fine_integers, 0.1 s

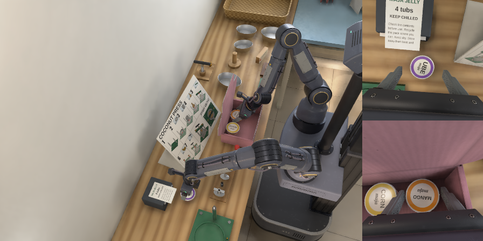R 429 -91 32, 53 0 -85, 0 -100 0, 80. L 535 422 91, 21 0 -98, 0 -100 0, 90. Base. Camera 227 937 1464, 28 -51 -81, -93 -34 -10
42868,-9125,3205,-30186,62,-8693,8012,53469,42174,9051,31210,-12,3273,9003,0,0,0

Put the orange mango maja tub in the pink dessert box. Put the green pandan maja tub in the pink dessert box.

42859,-9064,3447,-30182,59,-8698,8012,53483,42206,9057,31216,-12,3283,9003,3,-5,-1
